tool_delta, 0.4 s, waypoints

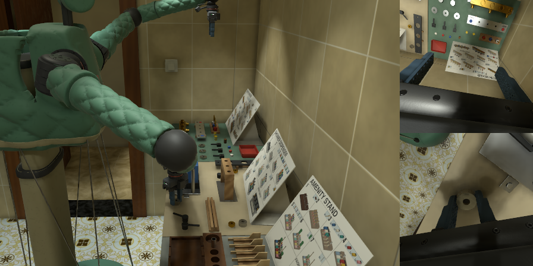R -96 819 1328, 0 100 0, 68 0 74, 32. L 69 170 2070, 0 100 0, -4 0 100, 110. Base. Camera 835, 0 35 94, 100 -1 0

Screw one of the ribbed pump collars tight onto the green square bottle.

R503506468500500489490 L499500500500500500500
